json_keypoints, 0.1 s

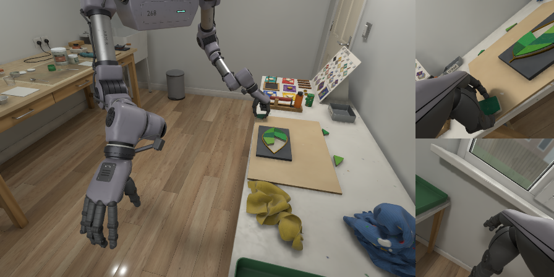R 575 -423 173, 14 -1 -99, 61 -79 10, 96, tips 15 -12 123, 26 105 124, 5 106 125, -16 106 122, -40 102 103. L 228 442 26, 2 1 -100, -78 -62 -2, 20, tips 15 -23 125, 23 -71 125, 5 -44 74, -11 -40 66, -27 -38 60. Base. Camera 960 -496 620, -66 52 -55, 61 79 2
{"right": {"points": [558.8, -421.2, 291.8, 539.5, -377.4, 167.4, 610.5, -468.5, 178.5], "thumb": [15.0, -12.0, 123.1], "index": [25.9, 105.4, 124.4], "middle": [5.0, 106.3, 125.3], "ring": [-16.1, 106.2, 121.7], "little": [-39.7, 102.0, 103.2]}, "left": {"points": [225.8, 440.6, 145.6, 212.5, 429.9, 25.2, 243.4, 454.7, 26.1], "thumb": [15.1, -22.7, 124.5], "index": [22.6, -71.1, 125.3], "middle": [5.0, -43.6, 74.2], "ring": [-11.3, -39.9, 65.9], "little": [-27.1, -38.0, 59.6]}, "base": [0.0, 0.0, 0.000]}

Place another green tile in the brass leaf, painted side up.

{"right": {"points": [558.9, -421.5, 291.7, 539.6, -377.7, 167.3, 610.6, -468.7, 178.3]}, "left": {"points": [225.8, 440.6, 145.6, 218.9, 435.1, 25.4, 236.9, 449.5, 25.9], "thumb": [16.1, -33.7, 122.5], "index": [21.6, -61.1, 123.3], "middle": [5.0, -43.6, 71.2], "ring": [-11.3, -39.9, 62.9], "little": [-27.1, -38.0, 56.6]}}
